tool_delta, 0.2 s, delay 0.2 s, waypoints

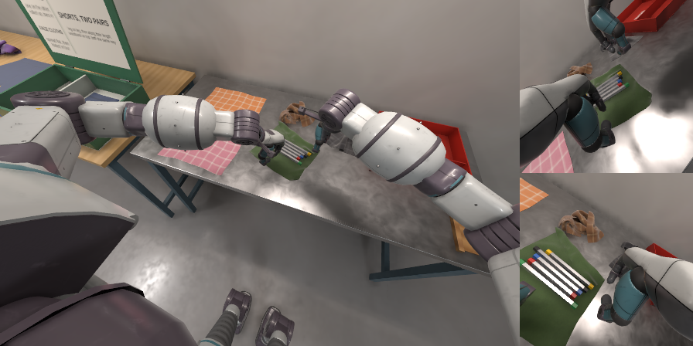R 234 570 494, -8 99 -15, 48 17 86, 15, tips 24 33 134, 26 83 135, 9 54 93. L 44 600 455, -3 100 -3, -65 -5 -75, 11, tips 24 -36 133, 26 -81 135, 9 -54 92. Base. Head 24 57. Camera 671, 0 84 54, 100 0 0

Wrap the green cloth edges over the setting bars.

R505500499500500500501m500500500 L499506499499500500501t500501500i500500500m500499499 E500500
